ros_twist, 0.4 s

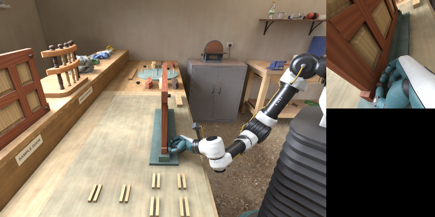R 468 -514 64, 66 -59 -47, -70 -70 -10, 2, tips 18 34 106, 18 59 107, 6 43 67, -10 41 60, -22 40 54. Base. Camera 944 -44 598, -62 -65 -44, -73 69 1

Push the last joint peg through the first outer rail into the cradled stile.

twist: {linear: {x: 0.007, y: -0.005, z: 0.001}, angular: {x: 0.00, y: 0.00, z: 0.00}}
gripper: {position: 0.000}
thumb: {thumb_x: 0.002, thumb_y: -0.003, thumb_z: 0.002}
index: {index_x: 0.000, index_y: 0.000, index_z: 0.000}
middle: {middle_x: 0.000, middle_y: 0.000, middle_z: 0.000}
ring: {ring_x: 0.000, ring_y: 0.000, ring_z: 0.000}
little: {little_x: 0.000, little_y: 0.000, little_z: 0.000}
cmd_vel: {linear: {x: 0.000, y: 0.000}, angular: {z: 0.000}}
